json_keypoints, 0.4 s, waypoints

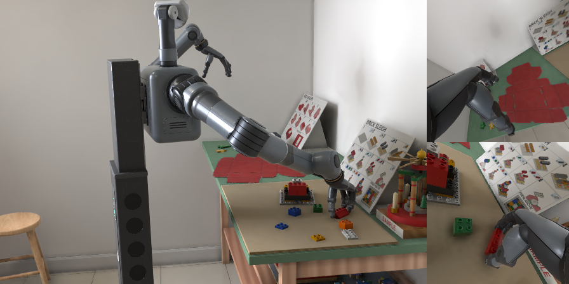R 562 -294 27, 0 0 -100, 89 45 0, 61, tips 17 6 123, 27 83 125, 6 84 125, -13 40 67. L 363 486 447, 0 0 -100, -100 0 0, 96, tips 17 13 122, 29 -106 123, 6 -107 125, -18 -107 121. Base. Camera -284 -1769 629, 26 94 -21, 96 -27 -3
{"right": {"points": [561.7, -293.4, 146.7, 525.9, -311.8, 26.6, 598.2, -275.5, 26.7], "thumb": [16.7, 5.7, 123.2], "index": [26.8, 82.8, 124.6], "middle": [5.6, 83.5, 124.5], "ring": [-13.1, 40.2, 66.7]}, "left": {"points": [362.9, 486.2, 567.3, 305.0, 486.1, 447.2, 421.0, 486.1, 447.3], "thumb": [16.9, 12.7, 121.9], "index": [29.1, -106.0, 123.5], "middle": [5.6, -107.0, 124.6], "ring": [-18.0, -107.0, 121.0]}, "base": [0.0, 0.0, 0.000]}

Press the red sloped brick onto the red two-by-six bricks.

{"right": {"points": [561.7, -293.4, 146.8, 534.2, -307.7, 26.7, 589.9, -279.8, 26.8], "thumb": [20.7, 52.6, 112.4], "index": [24.8, 60.5, 120.7], "middle": [5.6, 62.0, 118.6], "ring": [-13.1, 40.2, 63.7]}, "left": {"points": [362.9, 486.3, 567.2, 305.0, 486.2, 447.2, 421.0, 486.2, 447.2]}}
